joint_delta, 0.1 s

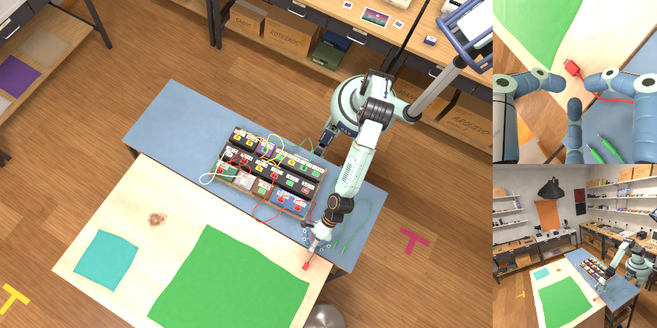R joints -9 38 82 145 -15 42, 713 86 87, 64 -3 -77, -77 1 -64, 24, tips 0 -20 133, 17 10 133, -17 10 132. Torso joints 255. Base. Camera 1089 -24 1626, -34 -18 -92, -51 86 2

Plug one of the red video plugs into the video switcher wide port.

R478576383580403456501i500500500m500500501 B500500500
